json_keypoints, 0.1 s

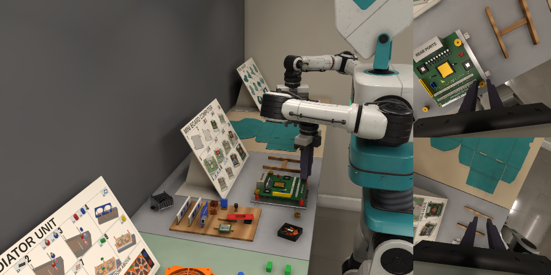R 370 -310 168, 0 0 -100, -97 -23 0, 26. L 280 -77 52, 0 0 -100, -35 -94 0, 26. Base. Camera 193 1304 722, 31 -88 -36, -95 -32 -3
{"right": {"points": [369.9, -310.2, 288.1, 392.4, -304.8, 168.0, 347.2, -315.5, 168.1]}, "left": {"points": [279.9, -76.6, 171.6, 272.2, -97.9, 51.6, 288.1, -55.3, 51.6]}, "base": [0.0, 0.0, 0.000]}

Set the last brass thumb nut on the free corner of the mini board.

{"right": {"points": [369.9, -310.2, 288.1, 392.2, -304.9, 168.0, 347.4, -315.4, 168.1]}, "left": {"points": [279.9, -76.6, 177.1, 272.2, -98.0, 57.1, 288.2, -55.3, 57.1]}, "base": [0.2, 0.0, 0.000]}
